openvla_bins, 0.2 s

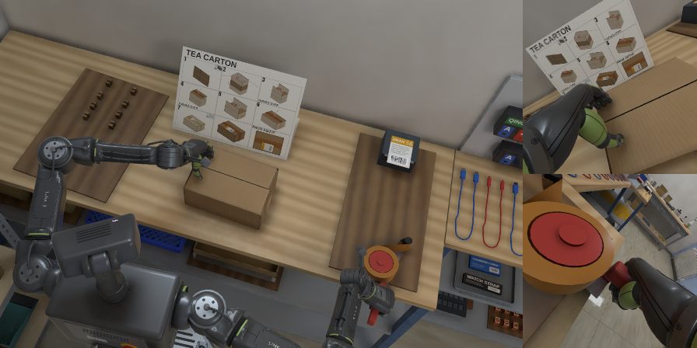R 348 394 1660, -6 51 86, 99 17 -3, 0, tips 1 51 116, 19 31 79, 5 41 79, -9 28 78, -19 28 77. L -178 -27 1708, 17 54 83, -32 82 -47, 68, tips 15 -5 124, 21 -88 125, 4 -89 125, -12 -88 121, -27 -91 109. Base. Camera 1582, 7 -52 -85

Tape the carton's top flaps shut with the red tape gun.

128 128 128 128 128 128 0 128 128 128 128 128 128 128 128 128 128 128 128 128 128 128 128 128 128 128 128 128 176 128 128 128 128 128 128 128 128 128 128 128 128 128 128 128 128 128 128
